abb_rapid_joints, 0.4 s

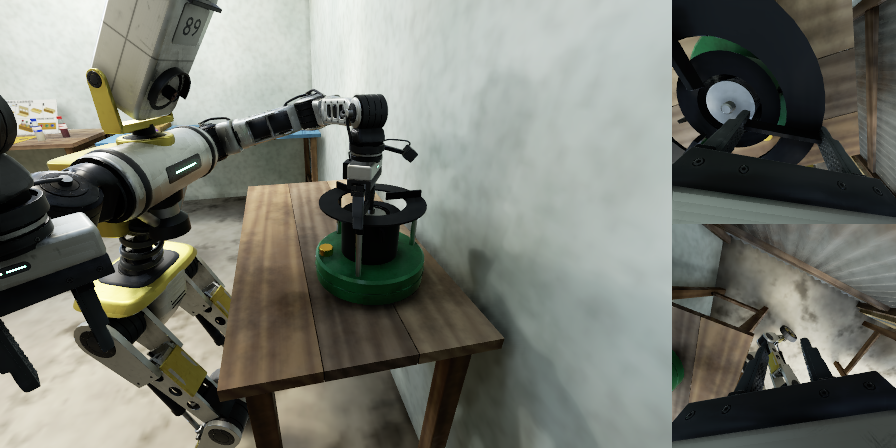R joints 57 114 -31 126 -62 105 57, 229 -410 1056, 0 0 -100, -57 -82 0, 45. L joints 106 14 -93 76 -75 95 -129, 485 31 1009, 0 0 -100, -19 -98 0, 91. Torso joints 355. Base. Camera 504 -572 1290, -12 88 -45, 99 13 -1
T_ROB_R: MoveAbsJ [57.4,113.6,-31.1,125.7,-62.3,104.6,56.9], vmax, fine, tool0;
T_ROB_R: g_MoveTo 45.5;
T_ROB_L: MoveAbsJ [105.7,14.1,-92.6,75.6,-75.3,94.9,-129.2], vmax, fine, tool0;
T_ROB_L: g_MoveTo 91.3;
Set_torso [355.1];
Set_base [0.0,0.0,0.0];

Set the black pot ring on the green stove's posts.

T_ROB_R: MoveAbsJ [57.4,113.6,-31.0,125.6,-62.3,104.6,56.9], vmax, fine, tool0;
T_ROB_L: MoveAbsJ [105.7,14.0,-92.8,75.7,-75.6,94.9,-129.0], vmax, fine, tool0;
T_ROB_L: g_MoveTo 106.3;
Set_base [0.0,0.1,0.0];
